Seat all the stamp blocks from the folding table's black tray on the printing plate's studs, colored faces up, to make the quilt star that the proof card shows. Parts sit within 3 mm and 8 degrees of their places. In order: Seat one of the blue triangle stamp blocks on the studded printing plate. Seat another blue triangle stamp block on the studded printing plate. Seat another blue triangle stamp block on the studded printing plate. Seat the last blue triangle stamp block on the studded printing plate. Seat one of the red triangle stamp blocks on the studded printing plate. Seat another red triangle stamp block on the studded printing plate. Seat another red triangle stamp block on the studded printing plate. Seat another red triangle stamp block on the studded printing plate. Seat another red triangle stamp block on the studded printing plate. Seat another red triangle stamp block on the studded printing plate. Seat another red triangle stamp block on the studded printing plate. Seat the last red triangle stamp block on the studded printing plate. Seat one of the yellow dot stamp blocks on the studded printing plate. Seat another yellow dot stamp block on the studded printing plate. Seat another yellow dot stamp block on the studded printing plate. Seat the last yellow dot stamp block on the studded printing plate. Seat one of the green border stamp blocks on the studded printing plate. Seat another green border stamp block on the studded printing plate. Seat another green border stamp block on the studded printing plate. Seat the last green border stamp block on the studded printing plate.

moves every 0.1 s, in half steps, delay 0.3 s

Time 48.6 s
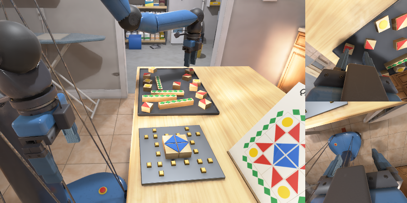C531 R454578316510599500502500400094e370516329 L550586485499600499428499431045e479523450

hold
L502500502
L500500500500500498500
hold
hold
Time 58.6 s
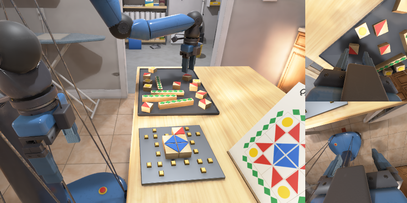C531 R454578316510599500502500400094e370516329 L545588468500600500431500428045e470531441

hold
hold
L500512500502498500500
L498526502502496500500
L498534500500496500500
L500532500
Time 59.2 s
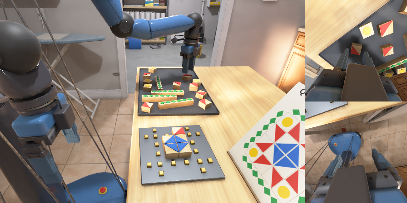C531 R454578316510599500502500400094e370516329 L545589469500600500433500426045e470530441

L500522500
L500510500
L500504500
hold
hold
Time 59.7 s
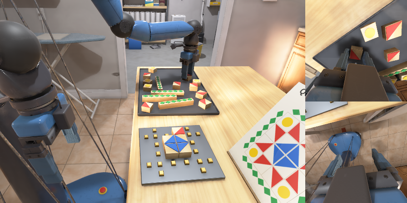C531 R454578316510599500502500400094e370516329 L545597469500600500435500424045e471530441

L500498500500500500477
hold
hold
hold
hold
hold
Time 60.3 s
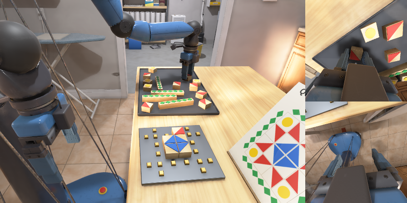C531 R454578316510599500502500400094e370516329 L545597469500600500435500424034e471530441

L498486500
L498472500
L499456496
L498448486
L493452454500504500500
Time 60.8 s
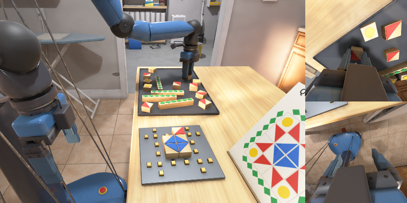C531 R454578316510599500502500400094e370516329 L545594469500600500435500424034e470530441

L487464423500510500500
L484480403500514500500
L482494392500516500500
L482500390500516502500
L482502390498516502500
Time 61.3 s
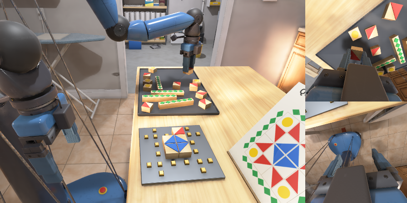C531 R454578316510599500502500400094e370516329 L543583454501600500430501429034e465534435

L482502390498516500500
L482500390500516500500
L482500390500516500500
L482500390498516500500
L482500390498516500500
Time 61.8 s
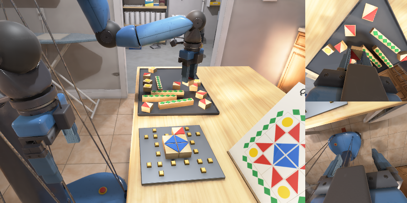C531 R454578316510599500502500400094e370516329 L538583423500600501420501440034e459536425

L482500390498516502500
L482500390498516502500
L482500390500518500500
L484500390500518500500
L484500390498516500500
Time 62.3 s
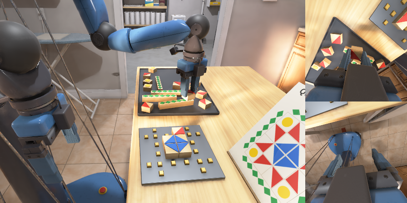C531 R454578316510599500502500400094e370516329 L533583393500600500412500453034e458536417

L482500390498516500500
L482498390498516500500
L482498390498516500500
L484500392500516500500
L484506401500516500500
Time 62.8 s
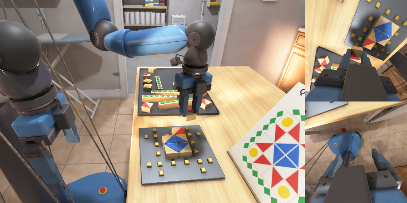C531 R454578316510599500502500400094e369516329 L528584362500600501405501468034e461533406

L487510411498516500500
L488512430498516500500
L491514448498516500500
L495514467500512500500
L497512481500510500500
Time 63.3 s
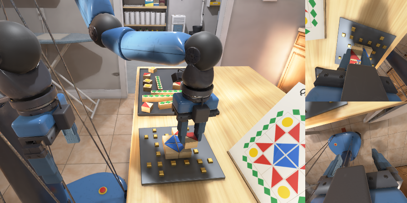C531 R454578316510599500502500400094e369516329 L524586336500600501401501483034e466526392

hold
hold
L500500500
hold
L500500500
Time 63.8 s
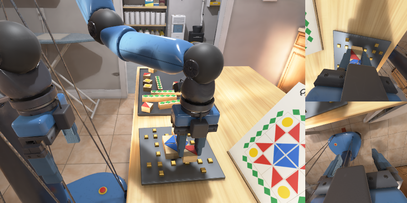C531 R454578316510599500502500400094e369516329 L523588331501600500400501491034e467524388

L500508500
L500516502
L499520504
L499520506
L499516504
L500512502
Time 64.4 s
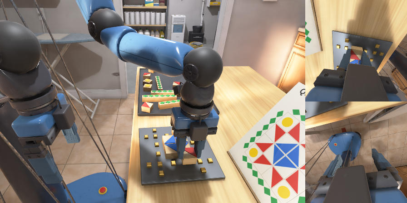C531 R454578316510599500502500400094e370516329 L523591332500600501400500491034e467524388

L500514500
L500516500500500502510
L500508500500500502508
hold
hold
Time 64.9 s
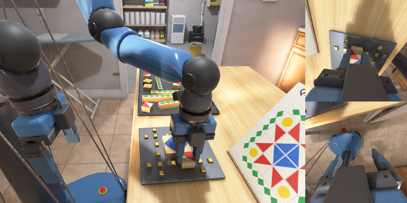C531 R454577316510599500502500400094e370516329 L523596332500600500400500491034e468523388

hold
hold
hold
hold
hold
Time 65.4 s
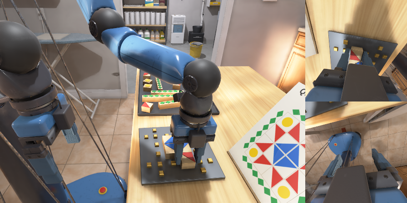C531 R455578316510599500502500400094e370516329 L523596332500600500400500491042e468523388

L500488500
L500474500
L501458508
L501452522500498500503
L503458551500490500500
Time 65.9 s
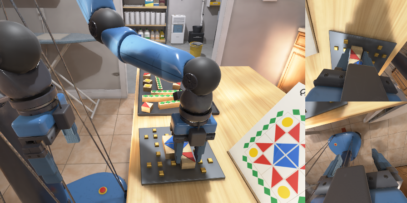C531 R454578316510599500502500400094e370516329 L523593332500600500400500491042e468524388

L504470580500482500500
L506484598500474500500
L507496606500468500500
L506502610500466500500
L506502610502468500500
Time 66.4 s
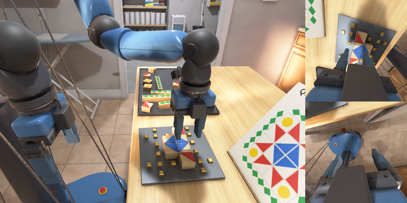C531 R454578316510599500502500400094e370516329 L524584348500600500402500478045e463531399

L506500610502468500500
L506500610502466500500
L506500610502468500500
L506500608500468500500
L506502608500468500500
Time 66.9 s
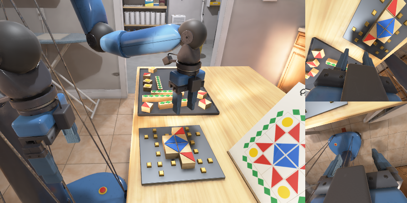C531 R454578316510599500502500400094e370516329 L526584379500600500414500449045e455537414

L506502608502468500500
L506500608502468500500
L508500608502466500500
L508500610502466500500
L506502608502468500500
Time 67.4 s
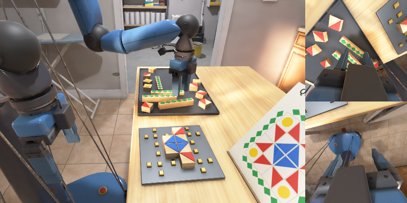C531 R454578316510599500502500400094e370516329 L527584409500600499433500425045e450539423

L506506598500468500500
L506510586500468500500
L506514570502468500500
L504518553502468500500
L503516533502474500500
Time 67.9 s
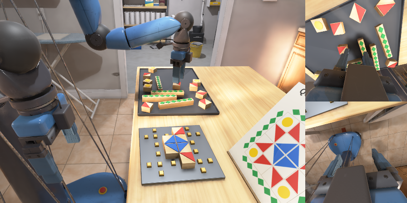C531 R454578316510599500502500400094e370516329 L529585436500600499460499408045e450539429

L501512518502482500500
L501506508502490498500
hold
L500498500500500500500
hold
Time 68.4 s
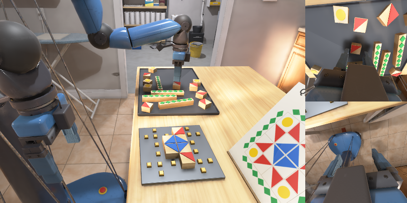C531 R454578316510599500502500400094e370516329 L529589445500600500480500402045e451538430

L500502500
L500514498
L500526498
L498532498
L498532500
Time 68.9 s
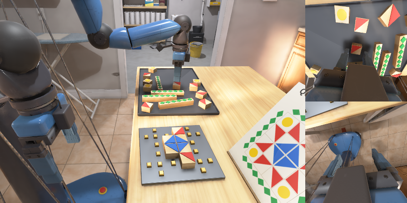C531 R454578316510599500502500400094e370516329 L529590445500600500480500402045e451539430

L500522500
L500510500
L500504500
hold
hold
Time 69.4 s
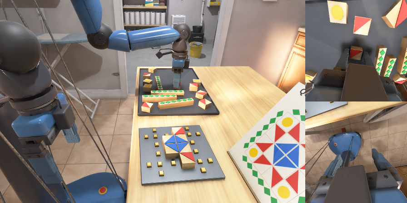C531 R454578316510599500502500400094e370516329 L529597445500600500480500402045e451539430

L500498500500500500477
hold
hold
L500500500
hold
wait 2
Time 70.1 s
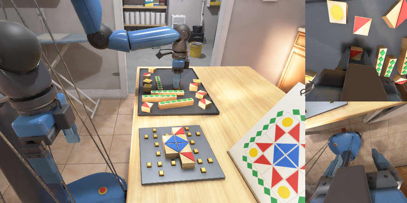C531 R454578316510599500502500400094e370516329 L529597445500600500480500402034e451539430

hold
L500486500
L500472500
L499458496
L496448485
L488452458500498500500
L480464430500496500500
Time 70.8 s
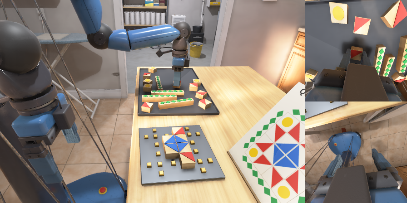C531 R454578316510599500502500400094e370516329 L529593445500600500480500402034e451539430

L475480409500494500500
L473492399498492502500
L469498394498492502500
L471500395498492500500
L471502395498492500500
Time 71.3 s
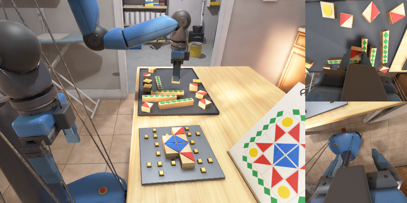C531 R454578316510599500502500400094e370516329 L525583428500600501484501401034e445540426

L471500395498492500500
L469500392498492500500
L471500393498490502500
L471500393498490502500
L471500393498492500500
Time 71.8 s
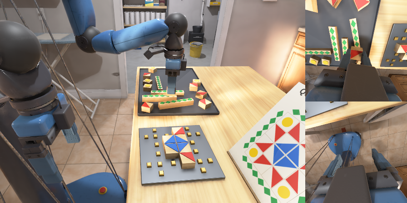C531 R454578316510599500502500400094e370516329 L516583399500600500492500400034e442540422

L471500395498492500500
L471502397500492500500
L474504403500492500500
L479508412498492502500
L482514431498492502500
